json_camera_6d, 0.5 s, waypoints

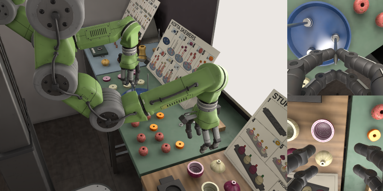R 192 152 910, 1 80 60, -41 -54 73, 56, tips 18 -36 147, 18 36 147, -18 36 147, -18 -36 146. L -56 -57 1192, 1 80 60, -35 56 -75, 0, tips 19 8 146, 18 -7 146, -18 -3 146, -18 7 146. Base. Camera 795, -1 -80 -59
{"right": {"position": [0.192, 0.152, 0.910], "rotation": [-0.910, 0.251, -0.329, -0.414, -0.540, 0.733], "gripper": 0.056, "thumb": [0.018, -0.036, 0.147], "index": [0.018, 0.036, 0.147], "middle": [-0.018, 0.036, 0.147], "ring": [-0.018, -0.036, 0.146]}, "left": {"position": [-0.056, -0.057, 1.192], "rotation": [0.935, 0.204, -0.290, -0.355, 0.561, -0.748], "gripper": 0.000, "thumb": [0.019, 0.008, 0.146], "index": [0.018, -0.007, 0.146], "middle": [-0.018, -0.003, 0.146], "ring": [-0.018, 0.007, 0.146]}, "base": [0.000, 0.000, 0.000]}

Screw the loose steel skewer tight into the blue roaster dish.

{"right": {"position": [0.192, 0.152, 0.910], "rotation": [-0.911, 0.250, -0.329, -0.413, -0.540, 0.733], "gripper": 0.056, "thumb": [0.018, -0.036, 0.147], "index": [0.018, 0.036, 0.147], "middle": [-0.018, 0.035, 0.147], "ring": [-0.018, -0.035, 0.147]}, "left": {"position": [-0.058, -0.055, 1.190], "rotation": [0.989, 0.083, -0.125, -0.150, 0.591, -0.792], "gripper": 0.003, "thumb": [0.019, 0.010, 0.146], "index": [0.018, -0.010, 0.146], "middle": [-0.018, -0.005, 0.146], "ring": [-0.018, 0.009, 0.146]}, "base": [0.000, 0.000, 0.000]}
